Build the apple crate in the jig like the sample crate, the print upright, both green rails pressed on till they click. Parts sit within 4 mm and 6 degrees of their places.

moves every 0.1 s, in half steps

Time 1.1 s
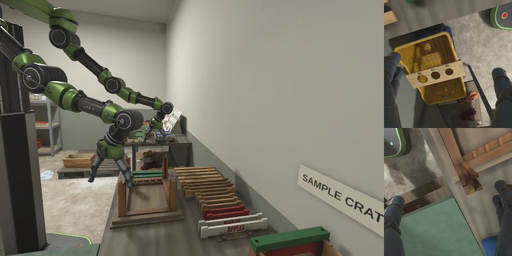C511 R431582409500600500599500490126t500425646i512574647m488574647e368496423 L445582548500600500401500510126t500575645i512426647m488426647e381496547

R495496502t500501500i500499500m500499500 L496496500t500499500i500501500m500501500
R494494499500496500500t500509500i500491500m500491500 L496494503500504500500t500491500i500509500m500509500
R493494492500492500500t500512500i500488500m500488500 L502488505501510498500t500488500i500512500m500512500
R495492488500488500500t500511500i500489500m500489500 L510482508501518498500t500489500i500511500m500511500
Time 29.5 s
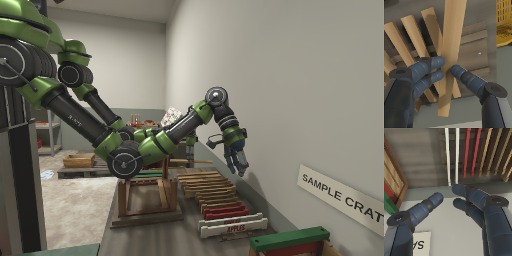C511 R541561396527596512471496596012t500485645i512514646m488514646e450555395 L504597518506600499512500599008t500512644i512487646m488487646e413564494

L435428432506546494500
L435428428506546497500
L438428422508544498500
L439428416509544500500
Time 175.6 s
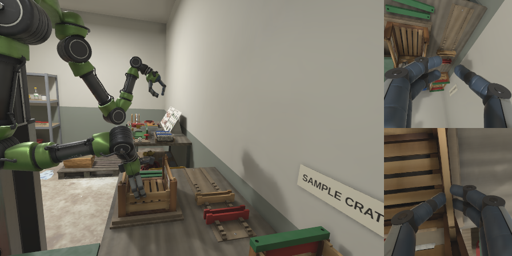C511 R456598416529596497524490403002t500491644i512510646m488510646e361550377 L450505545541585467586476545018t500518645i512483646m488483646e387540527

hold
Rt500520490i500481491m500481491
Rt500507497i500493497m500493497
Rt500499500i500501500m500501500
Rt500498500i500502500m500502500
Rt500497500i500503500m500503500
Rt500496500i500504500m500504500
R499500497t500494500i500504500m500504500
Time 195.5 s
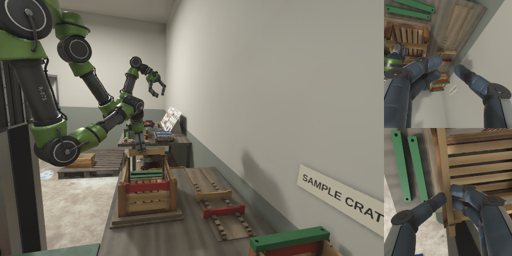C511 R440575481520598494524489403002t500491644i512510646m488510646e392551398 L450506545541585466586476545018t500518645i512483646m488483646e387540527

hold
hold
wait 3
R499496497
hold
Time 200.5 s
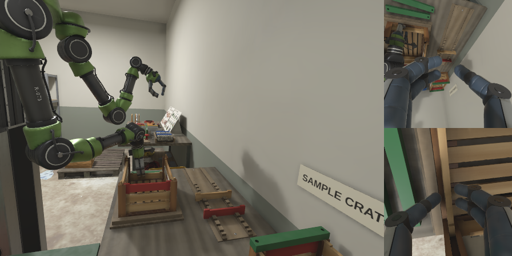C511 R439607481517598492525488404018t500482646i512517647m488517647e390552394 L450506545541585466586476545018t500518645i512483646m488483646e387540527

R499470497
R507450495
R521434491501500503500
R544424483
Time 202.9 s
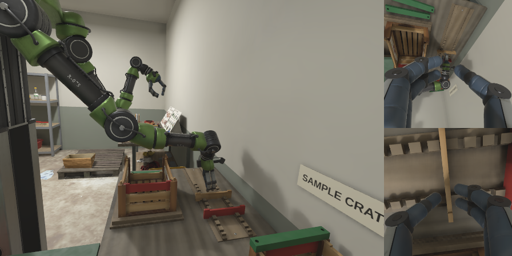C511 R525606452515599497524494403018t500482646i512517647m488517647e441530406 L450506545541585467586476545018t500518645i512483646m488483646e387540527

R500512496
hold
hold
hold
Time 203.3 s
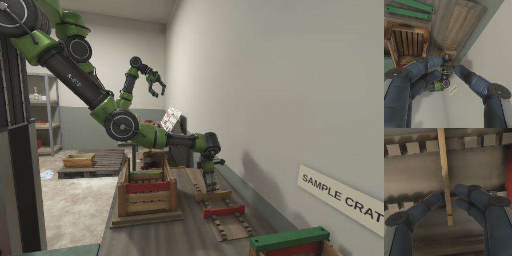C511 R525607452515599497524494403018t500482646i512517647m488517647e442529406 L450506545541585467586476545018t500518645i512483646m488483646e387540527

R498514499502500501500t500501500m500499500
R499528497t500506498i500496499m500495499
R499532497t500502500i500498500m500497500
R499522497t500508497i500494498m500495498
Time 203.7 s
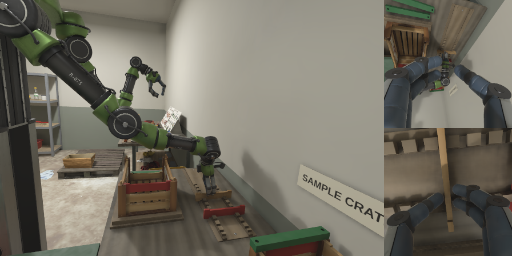C511 R525612452514599498524495403012t500485645i512515646m488514646e444528406 L450506545541585467586476545018t500518645i512483646m488483646e387540527

R498510499t500499500i500499500m500500501
R496504498m500501500
Ri500502501
Rt500498501m500501500
hold
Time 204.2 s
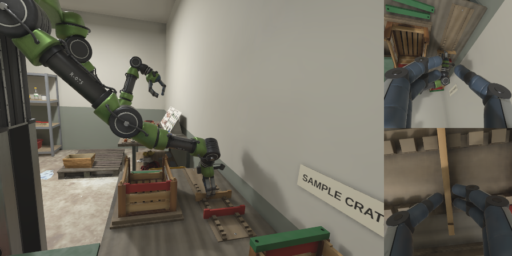C511 R525613452515599498524495403013t500484645i512515646m488515646e445527407 L450506545541585467586476545018t500518645i512483646m488483646e387540527

Rt500503500i500497500m500496500
Rt500504500i500496500
Rt500505500i500495500m500495500
Rt500504500i500495500m500495500
Rt500499500i500499500m500498500
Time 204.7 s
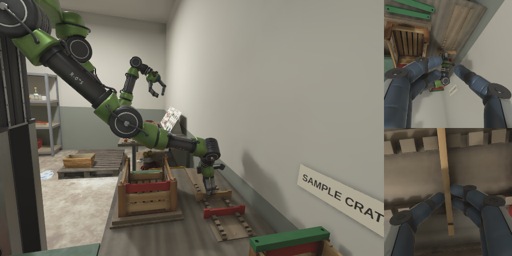C511 R525613452515599498524495403006t500488646i512511647m488511647e445527407 L450506545541585467586476545018t500518645i512483646m488483646e387540527

Rt500511495i500492496m500492496
Rt500522488i500484492m500484492
Rt500530482i500478488m500478488
R498494499t500528483
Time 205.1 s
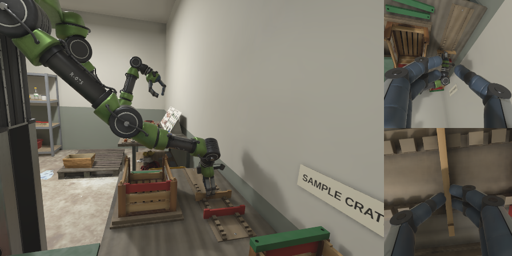C511 R525613452515599498524495403003t500490644i512510646m488510646e445527407 L450506545541585467586476545018t500518645i512483646m488483646e387540527

R498482499i500478489
R496468498t500526484m500478488
R494452499
R487438502
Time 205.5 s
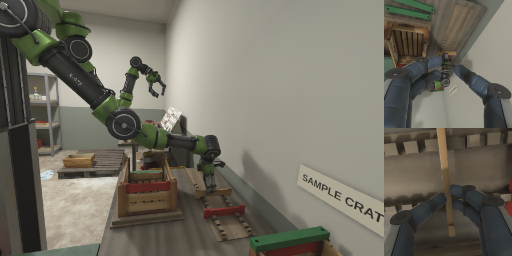C511 R525609452515599498524494403002t500490644i512510646m488510646e443529406 L450506545541585466586476545018t500518645i512483646m488483646e387540527

R473422512
R452414524
R433408534497502501500
R420408541
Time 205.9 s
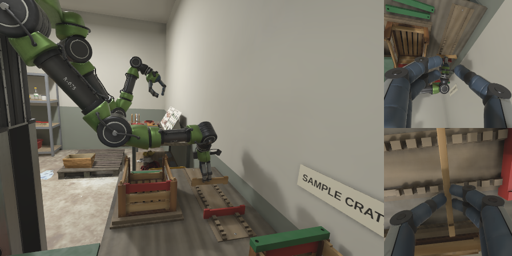C511 R518595455515599498524494403002t500490644i512510646m488510646e435535405 L450506545541585466586476545018t500518645i512483646m488483646e387540527

R412410543
R407414545499500502500
R401422543498500504500
R397430541496500503500
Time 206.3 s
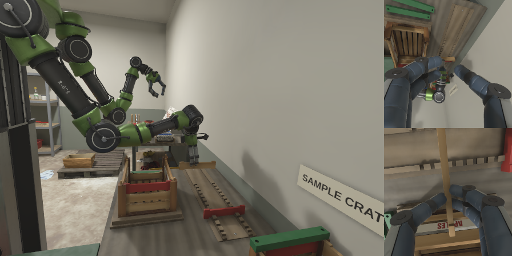C511 R503580463514599497524493403002t500490644i512510646m488510646e425541406 L450506545541585466586476545018t500518645i512483646m488483646e387540527

R389444539497500501500
R381460537498500499500
R375474536499500497500
R371484534500500496500
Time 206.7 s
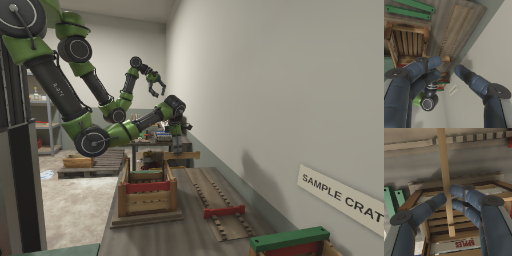C511 R483572470515599495524492403002t500490644i512510646m488510646e414545406 L450506545541585466586476545018t500518645i512483646m488483646e387540527

R371492531500500496500
R371498531500500496500
R371500531499500497500t500526485i500477488m500477488
R373504531499500497500
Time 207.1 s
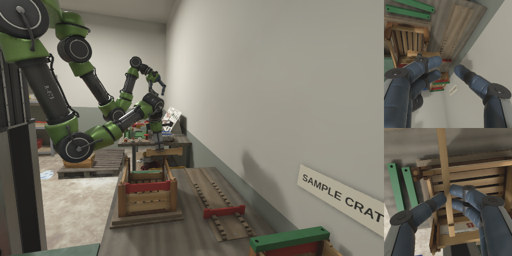C511 R463571475518598495523491403002t500490644i512510646m488510646e401549403 L450506545541585466586476545018t500518645i512483646m488483646e387540527

R384506528
R398512524
R425518516500498500500
R450522511
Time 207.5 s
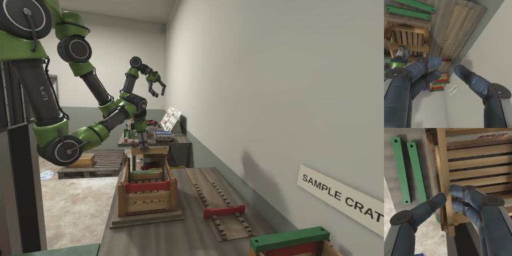C511 R442573480519598494523490403002t500490644i512510646m488509646e393551399 L450506545541585466586476545018t500518645i512483646m488483646e387540527

R475516504499498502500
hold
R496502498
hold
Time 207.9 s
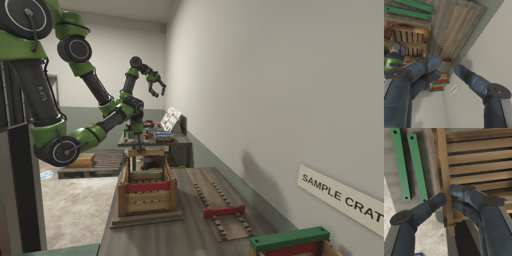C511 R439575481519598494524490404002t500490644i512510646m488509646e392552398 L450506545541585466586476545018t500518645i512483646m488483646e387540527

hold
R499504497500500496500
R499510497502500492500
R497516496503500490500
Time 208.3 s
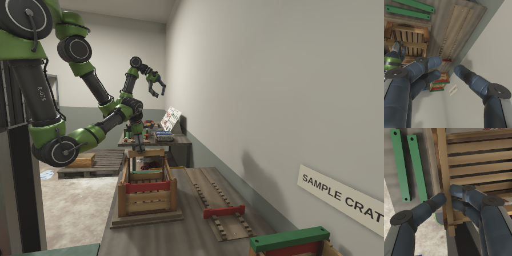C511 R439576481520598494524489403002t500490644i512510646m488509646e392552398 L450506545541585466586476545018t500518645i512483646m488483646e387540527

R496518495502500492500
R494514494
R495508497
R496506498501500503500
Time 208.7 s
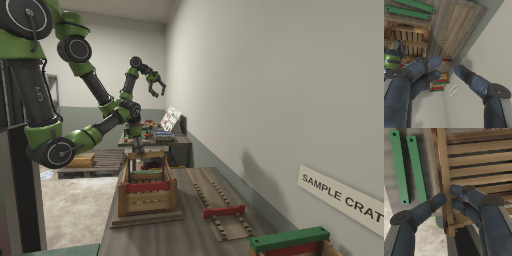C511 R439579481524597495524489403002t500490644i512510646m488509646e390552395 L450506545541585467586476545018t500518645i512483646m488483646e387540527

R498506499499500506500
R499506497497500510500
R501504498497500510500
R499502497498500508500t500525486
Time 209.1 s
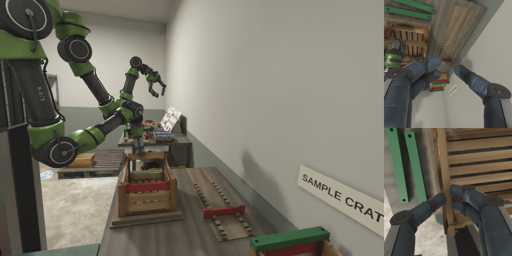C511 R439580481519598494524489404002t500490644i512510646m488509646e391552397 L450506545541585466586476545018t500518645i512483646m488483646e387540527

hold
hold
hold
R499510497
R499526497501498503500
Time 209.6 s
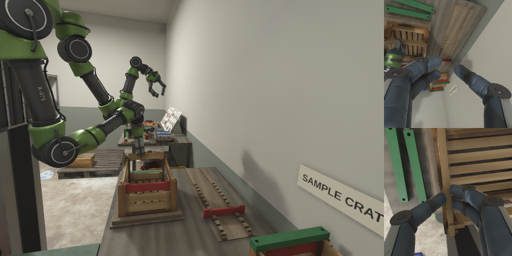C511 R439580481518598493524489404002t500490644i512510646m488509646e392552397 L450506545541585466586476545018t500518645i512483646m488483646e387540527

R499550497
R497566496
R497570496
R497564496
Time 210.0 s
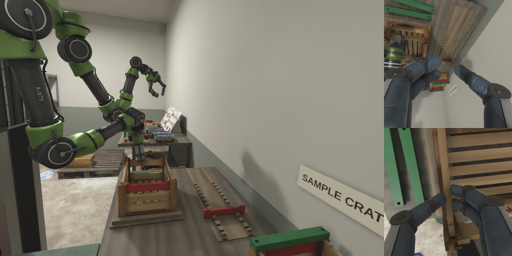C511 R439589481516598493525489404002t500490644i512510646m488509646e391552395 L450506545541585466586476545018t500518645i512483646m488483646e387540527

R497548496
R499532497
hold
R498506499
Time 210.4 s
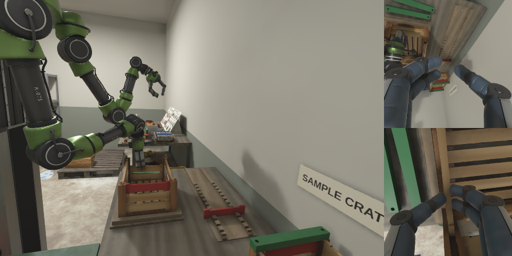C511 R440597481516598493525489404002t500490644i512510646m488509646e390552394 L450506545541585466586476545018t500518645i512483646m488483646e387540527

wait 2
Rt500519490i500482491m500482491
Rt500507497i500494497m500494497
Rt500499500i500501500m500501500
Rt500498500i500502500m500502500
Rt500497500i500503500m500503500
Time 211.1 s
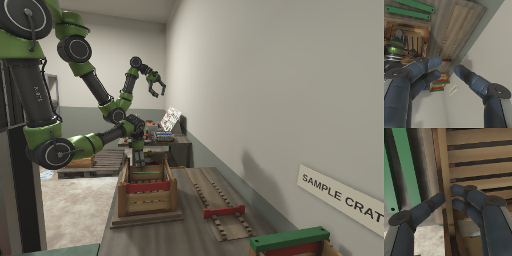C511 R439597481516598494525490404007t500488644i512512646m488512646e390552394 L450506545541585466586476545018t500518645i512483646m488483646e387540527

Rt500497500i500503500m500503500
Rt500497500i500503500m500503500
Ri500503500m500503500
Rt500498501m500503500
Rt500498501i500502500
R499496497t500498501
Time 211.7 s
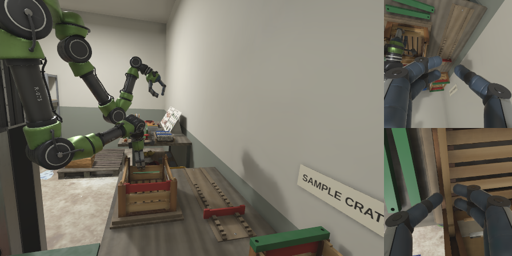C511 R439597481516598494525490404015t500484645i512516646m488516646e390552394 L450506545541585467586476545018t500518645i512483646m488483646e387540527

R497484496500502500500t500498501
R500468496
R516456488502504501500
R536450476502508501500
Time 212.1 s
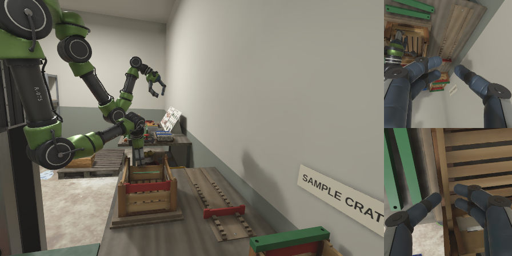C511 R440594481516598494524490404018t500482646i512517646m488517646e390552394 L450506545541585466586476545018t500518645i512483646m488483646e387540527

R562448461502510501500
R582450447502512501500
R597452440503512499500
R605456434501510498500
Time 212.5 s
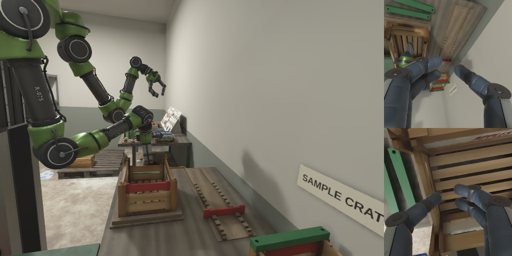C511 R453585473515599494518492402018t500482646i512517646m488517646e394552395 L450506545541585466586476545018t500518645i512483646m488483646e387540527

R607460434500508500500
R608466432500506500500
R609476430500506500500
R609488430
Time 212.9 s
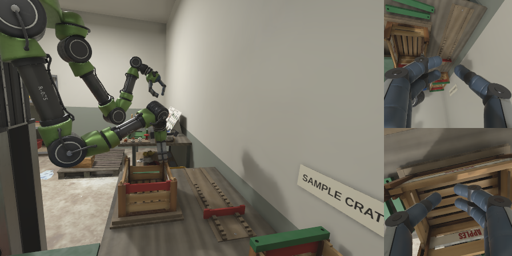C511 R472579462514599494513492401018t500482646i512517646m488517646e402550397 L450506545541585466586476545018t500518645i512483646m488483646e387540527

R609504430
R608518429
R607530431
R605538430503498499500
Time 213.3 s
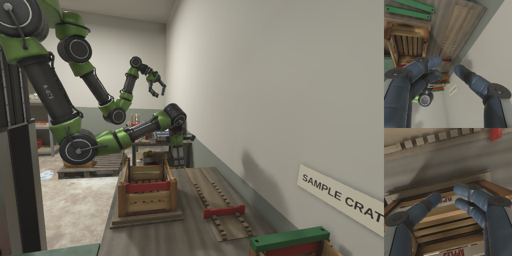C511 R492581450514599494513492401018t500482646i512517646m488517646e412548398 L450506545541585467586476545018t500518645i512483646m488483646e387540527

R602544431
R600548427503496499500
R597550428501496498500
R597552428501494498500
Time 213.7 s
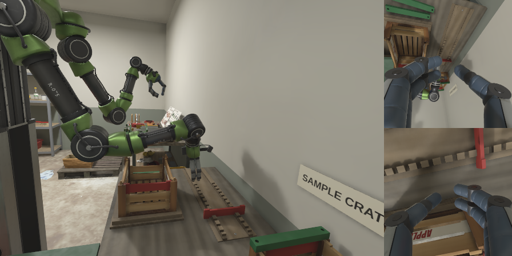C511 R510589439514599496515494401018t500482646i512517646m488517646e423544396 L450506545541585467586476545018t500518645i512483646m488483646e387540527

R595554427501492498500
R592554428501492498500
R582554434501492498500
R569552442501490498500
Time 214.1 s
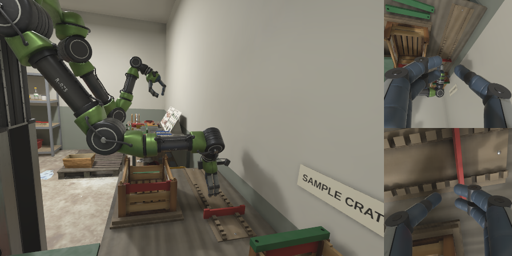C511 R526599427514599497519494402018t500482646i512517646m488517646e437536394 L450506545541585467586476545018t500518645i512483646m488483646e387540527

R546548459501490498500
R522540476500490500500
R507526492
R499510497
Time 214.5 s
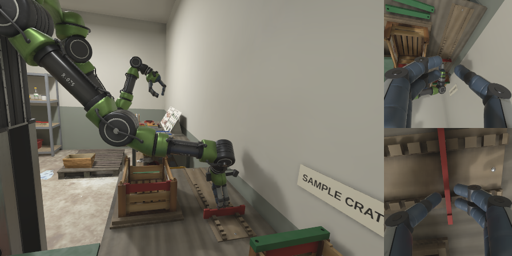C511 R533607422514599498525495403018t500482646i512517646m488517646e446529393 L450506545541585467586476545018t500518645i512483646m488483646e387540527

hold
hold
hold
R498514499t500502500i500498501m500498501
R498528499501502498500t500507498i500496499m500496499
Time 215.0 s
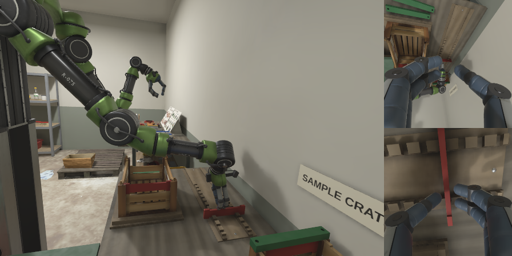C511 R533608422515599498525494403017t500482646i512517646m488517646e446529393 L450505545541585467586476545018t500518645i512483646m488483646e387540527

R498532499t500502500i500498500m500498500
R498522499
hold
hold
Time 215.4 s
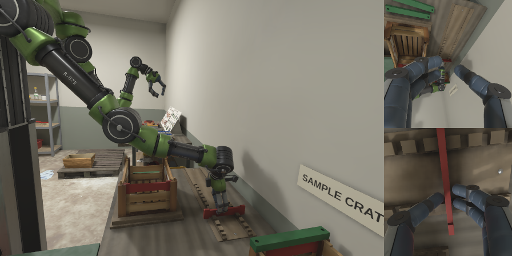C511 R533613422515599498524495403013t500485646i512515646m488515646e448527393 L450506545541585467586476545018t500518645i512483646m488483646e387540527

R496500498
hold
hold
Rt500505500i500497500m500497500
Ri500496500m500496500
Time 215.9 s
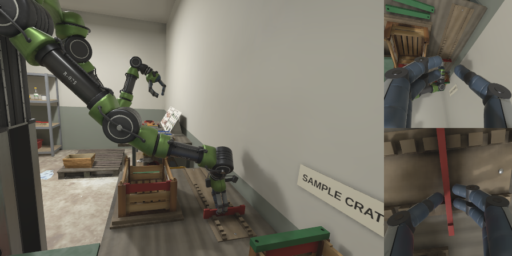C511 R533613422515599498524495403012t500485646i512514646m488514646e448527393 L450505545541585467586476545018t500518645i512483646m488483646e387540527

Rt500506500i500496500m500496500
Rt500506500i500496500m500496500
Rt500506498i500497499m500497499
Rt500517491i500488495m500488495
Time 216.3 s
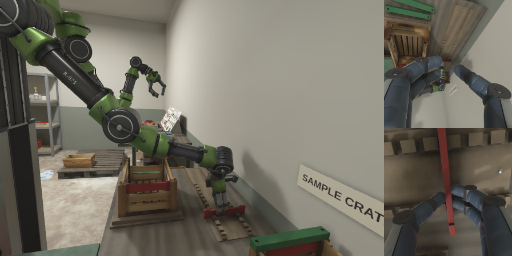C511 R533613422515599498524494403006t500489647i512512647m488512647e448527393 L450505545541585467586476545018t500518645i512483646m488483646e387540527

Rt500526483i500479489m500479489
Rt500528481i500476487m500476487
R498494499i500475487m500475487
R496482498
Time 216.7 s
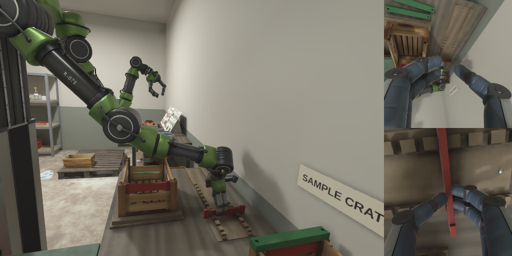C511 R533613422515599498524495403002t500492644i512511646m488511646e448527393 L450506545541585467586476545018t500518645i512483646m488483646e387540527

R496466500t500527484i500476488m500476488
R494450503
R487436511500502500500
R467426527
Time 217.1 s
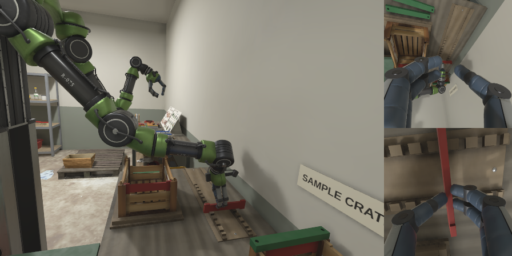C511 R532606422515599498524494403002t500492644i512511646m488511646e444531393 L450505545541585467586476545018t500518645i512483646m488483646e387540527

R447418546498504499500
R429416562497502501500
R420416570
R416418574
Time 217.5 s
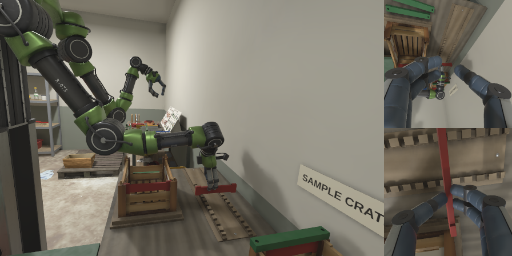C511 R522591432515599497522493403002t500492644i512511646m488511646e433538396 L450505545541585467586476545018t500518645i512483646m488483646e387540527

R413422575499502502500
R409426573
R405432573499502502500
R397442571
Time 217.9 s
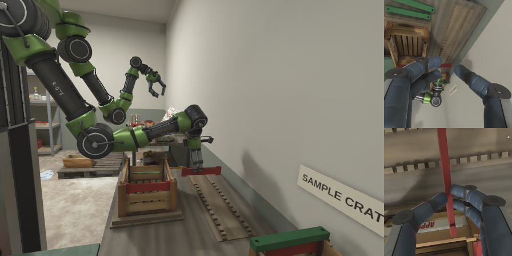C511 R509580443515599496522493403002t500492644i512511646m488511646e423543399 L450506545541585466586476545018t500518645i512483646m488483646e387540527

R392452571
R385466567498500499500
R381478567499500497500
R377490565499500497500
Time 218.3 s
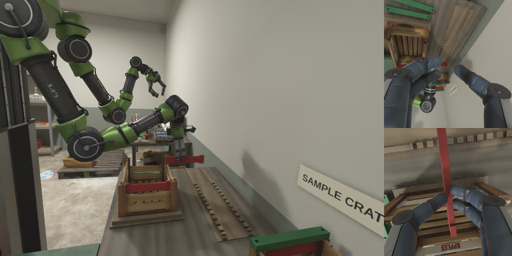C511 R487572457516599495521491403002t500492644i512511646m488511646e413547401 L450506545541585466586476545018t500518645i512483646m488483646e387540527

R378494563499500497500
R378498560499500497500
R378500560t500526484i500475487m500475487
R376502559501498498500
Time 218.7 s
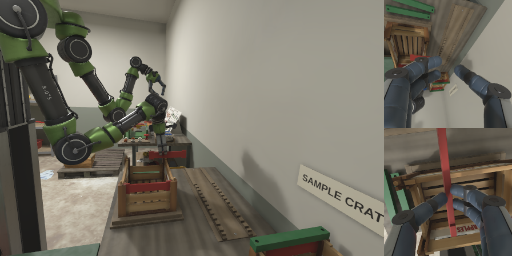C511 R466571468518598494521490403002t500492644i512511646m488511646e402550400 L450506545541585466586476545018t500518645i512483646m488483646e387540527

R378504560502498496500
R386506554500496496500
R399508547
R424514534500496500500
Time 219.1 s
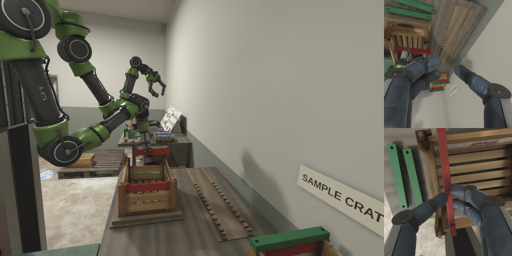C511 R446572478520598494522490403002t500492644i512511646m488511646e394551398 L450506545541585466586476545018t500518645i512483646m488483646e387540527

R449520522499496502500
R474516511
hold
hold
